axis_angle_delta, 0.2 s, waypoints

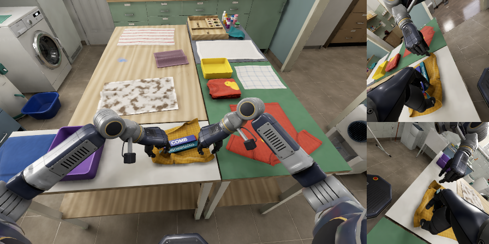R 430 -115 59, 0 -2 -100, -5 100 -2, 16, tips 15 25 124, 15 68 126, 6 44 74, -10 40 66, -22 39 59. L 428 70 70, 0 1 -100, -32 95 1, 17, tips 15 -25 124, 15 -70 125, 7 -44 75, -10 -40 66, -21 -39 59. Base. Camera 111 -4 621, 65 -3 -76, -5 -100 0

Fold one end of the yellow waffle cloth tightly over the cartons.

right position: -0.1 -0.2 -0.1; rotation: 0.00 -0.03 -1.00 8.2; gripper: 1.3; thumb: 0.0 0.4 0.0; index: 0.0 -0.5 -0.1; middle: 0.0 0.0 0.0; ring: 0.0 0.0 -0.1; little: 0.1 0.0 -0.1
left position: 0.2 0.0 -0.1; rotation: 0.00 0.01 1.00 8.5; gripper: 1.3; thumb: 0.0 -0.3 0.0; index: 0.0 0.3 0.0; middle: 0.0 0.0 0.0; ring: 0.0 0.0 0.0; little: 0.0 0.0 0.0
